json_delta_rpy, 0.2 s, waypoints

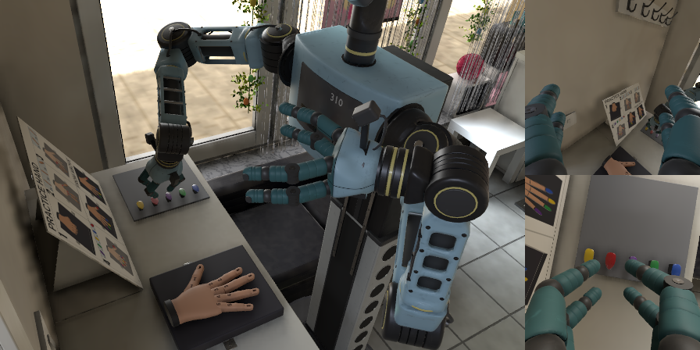R 393 -280 998, 5 -42 -91, -99 -13 0, 26, tips 19 -21 132, 19 21 131, -19 21 131, -19 -21 131. L 411 230 1452, 61 -79 -10, -78 -62 11, 112, tips 19 66 131, 19 -66 131, -19 -66 131, -19 66 131. Base. Camera 695 618 1804, -44 -63 -63, -85 53 6

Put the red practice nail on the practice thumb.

{"right": {"position": {"x": 5.5, "y": -46.9, "z": -12.5}, "rotation": {"roll": 0.0, "pitch": 0.1, "yaw": -9.5}, "grip": 0.23, "index": {"index_x": 0.0, "index_y": 0.1, "index_z": 0.0}, "middle": {"middle_x": 0.0, "middle_y": -0.3, "middle_z": -0.1}, "ring": {"ring_x": 0.0, "ring_y": 0.3, "ring_z": -0.1}}, "left": {"position": {"x": 0.2, "y": -0.2, "z": 0.0}, "rotation": {"roll": 0.1, "pitch": 0.0, "yaw": 0.1}}, "base": {"forward": 0.1, "left": -0.1, "turn_left": 0.0}}
